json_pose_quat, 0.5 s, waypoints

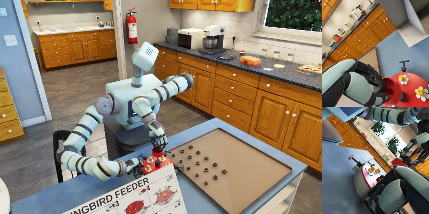R 485 -231 41, -4 42 -91, -8 90 42, 0, tips 18 37 68, 15 39 104, 5 37 63. L 501 -137 154, 0 -1 -100, -94 -35 0, 25, tips 13 -20 105, 20 -58 105, 5 -58 105. Base. Camera 1172 -575 752, -74 50 -45, 57 82 -1
{"right": {"position": [0.485, -0.231, 0.041], "rotation": [0.009, 0.044, -0.975, -0.217], "gripper": 0.000, "thumb": [0.018, 0.037, 0.068], "index": [0.015, 0.039, 0.104], "middle": [0.005, 0.037, 0.063]}, "left": {"position": [0.501, -0.137, 0.154], "rotation": [0.003, 0.823, -0.568, 0.002], "gripper": 0.025, "thumb": [0.013, -0.020, 0.105], "index": [0.020, -0.058, 0.105], "middle": [0.005, -0.058, 0.105]}, "base": [0.000, 0.000, 0.000]}

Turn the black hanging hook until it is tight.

{"right": {"thumb": [0.018, 0.037, 0.067], "index": [0.015, 0.039, 0.105]}, "left": {"gripper": 0.007, "thumb": [0.013, -0.026, 0.104], "index": [0.020, -0.053, 0.105], "middle": [0.005, -0.053, 0.105]}}
